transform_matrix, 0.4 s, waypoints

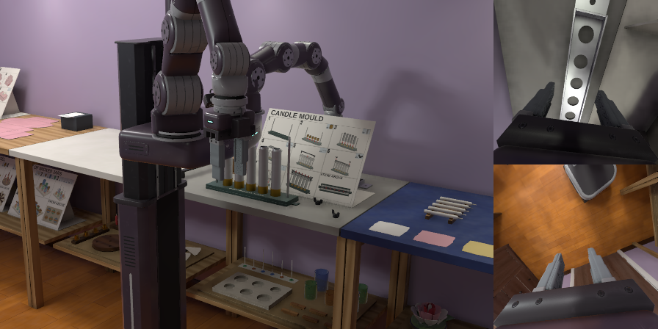R 300 -386 315, 0 0 -100, 42 91 0, 47. L 197 675 59, 0 -1 -100, -18 -98 1, 78. Base. Camera 823 -1442 649, -40 88 -26, 91 42 1
right matrix: -0.908 0.419 -0.004 0.300 0.419 0.908 0.003 -0.386 0.005 0.001 -1.000 0.315; gripper: 0.047
left matrix: 0.983 -0.184 -0.002 0.197 -0.184 -0.983 -0.009 0.675 -0.001 0.009 -1.000 0.059; gripper: 0.078
base: 0.000 0.000 0.000

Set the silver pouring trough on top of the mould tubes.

right matrix: -0.912 0.411 -0.002 0.300 0.411 0.912 0.005 -0.387 0.004 0.004 -1.000 0.315
left matrix: 0.983 -0.182 -0.002 0.198 -0.182 -0.983 -0.005 0.673 -0.001 0.006 -1.000 0.048
